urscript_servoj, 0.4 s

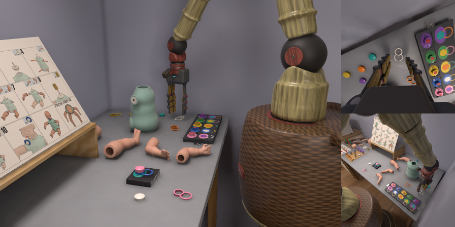R joints 49 16 37 92 0 35 78, 384 -408 49, -1 1 -100, -80 60 1, 48. Torso joints 245. Base. Camera 460 936 437, -3 -96 -29, -100 4 -1
servoj([0.8573, 0.2838, 0.6406, 1.6043, -0.0016, 0.6173, 1.3625])
rq_move(162)
set_torso([0.245])
set_base([0.000, 0.000, 0.0000])

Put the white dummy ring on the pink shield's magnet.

servoj([0.8587, 0.2993, 0.6484, 1.5974, -0.0015, 0.6011, 1.3608])
set_base([0.000, 0.000, -0.0001])
